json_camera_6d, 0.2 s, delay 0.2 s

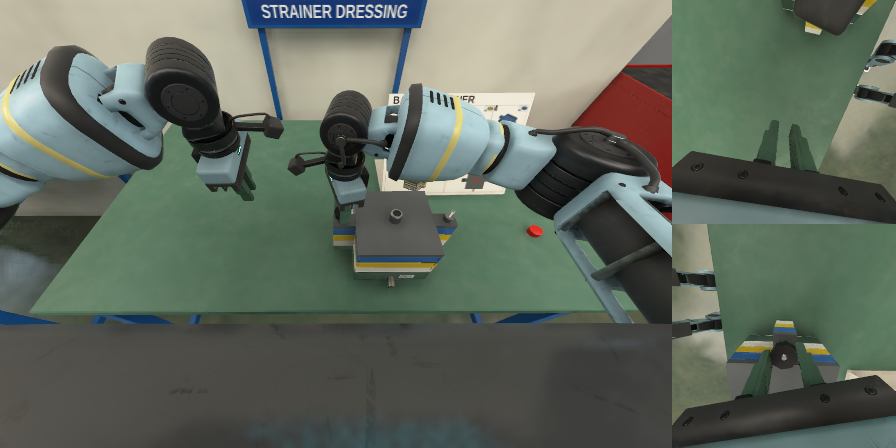R 13 -28 502, -1 58 82, -27 -79 55, 33. L -175 -67 445, 1 45 89, 1 89 -45, 16. Base. Head 0 54. Camera 568, 0 -58 -81
{"right": {"position": [0.013, -0.028, 0.502], "rotation": [-0.962, 0.213, -0.168, -0.271, -0.787, 0.554], "gripper": 0.033}, "left": {"position": [-0.175, -0.067, 0.445], "rotation": [1.000, -0.013, -0.003, 0.010, 0.893, -0.451], "gripper": 0.016}, "base": [0.000, 0.000, 0.000], "head": [-0.001, 0.951]}

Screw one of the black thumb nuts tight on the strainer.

{"right": {"position": [0.013, -0.028, 0.502], "rotation": [-0.968, 0.196, -0.156, -0.251, -0.791, 0.558], "gripper": 0.027}, "left": {"position": [-0.175, -0.067, 0.446], "rotation": [1.000, -0.013, -0.003, 0.010, 0.892, -0.451], "gripper": 0.016}, "base": [0.000, 0.000, 0.000], "head": [-0.003, 0.950]}
